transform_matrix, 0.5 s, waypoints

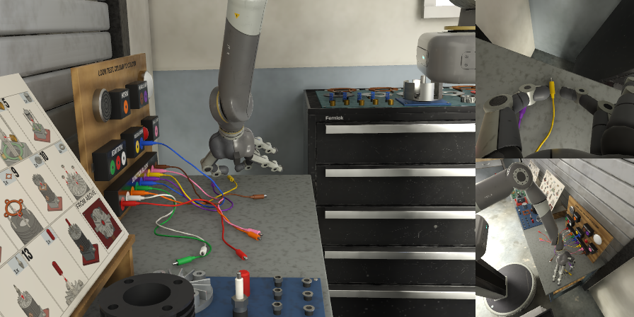R 611 -219 29, 18 -64 -75, -91 -39 12, 16, tips 0 -21 158, 30 124 157, 0 19 160, -30 125 157. Base. Camera 275 1131 411, 22 -94 -24, -97 -22 -3
matrix: 0.370 -0.912 0.177 0.611 -0.663 -0.393 -0.638 -0.219 0.651 0.119 -0.750 0.029; gripper: 0.016; thumb: 0.000 -0.021 0.158; index: 0.030 0.124 0.157; middle: 0.000 0.019 0.160; ring: -0.030 0.125 0.157
base: 0.000 0.000 0.000

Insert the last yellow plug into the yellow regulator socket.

matrix: 0.368 -0.912 0.178 0.614 -0.663 -0.392 -0.638 -0.223 0.652 0.117 -0.749 0.012; gripper: 0.006; thumb: 0.000 -0.016 0.158; middle: 0.000 0.014 0.160
